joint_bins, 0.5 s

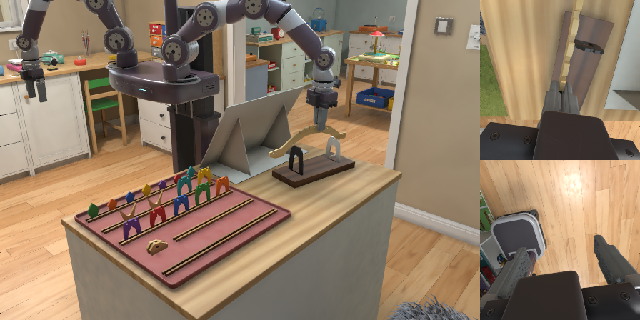R joints 43 22 28 103 0 27 -43, 321 -432 199, 0 0 -100, 0 -100 0, 94. L joints 116 46 17 69 1 48 -126, -152 635 196, 1 0 -100, -18 -98 0, 6. Torso joints 782. Base. Camera 1031 1374 650, -67 -63 -39, -68 73 0

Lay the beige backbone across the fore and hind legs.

128 128 128 128 128 128 128 255 159 144 126 114 127 128 95 0 128 128 128 128
